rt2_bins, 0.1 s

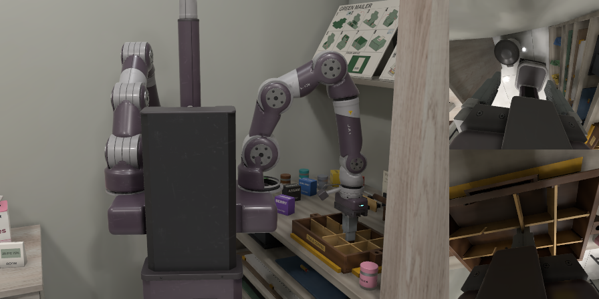R 39 -446 43, -1 1 -100, -94 -34 1, 3. L 430 162 133, 0 0 -100, 0 -100 0, 94. Base. Camera -1270 -67 605, 97 -2 -22, -2 -100 -1

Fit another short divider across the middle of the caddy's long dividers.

0 128 128 127 128 128 128 254 128 128 128 128 128 128 0 128 128 128
